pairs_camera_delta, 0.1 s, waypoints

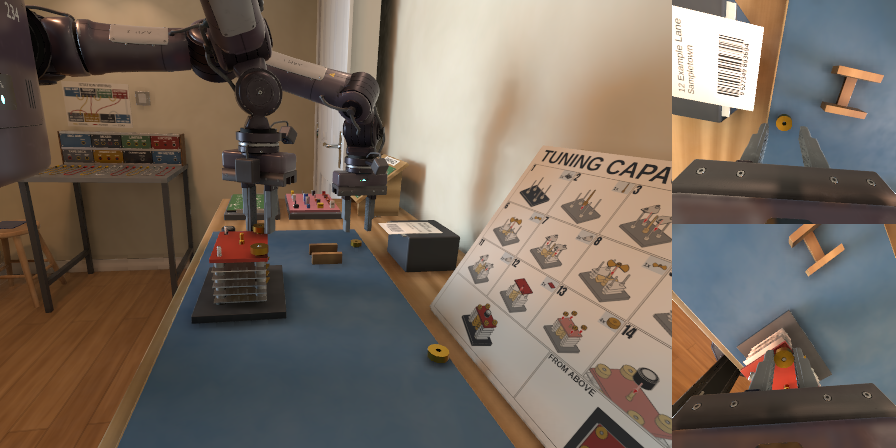R -127 1 620, -4 96 29, 94 13 -31, 24. L 48 4 823, -4 96 28, -96 5 -29, 40. Base. Camera 1148, 4 -96 -29

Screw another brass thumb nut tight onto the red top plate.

R: position x=-1 y=+0 z=-1 rotation rx=-1.0 ry=+23.9 rz=+7.2 grip=+8 | L: position x=+0 y=-1 z=-1 | base forward=+0 left=+0 turn_left=+0.0
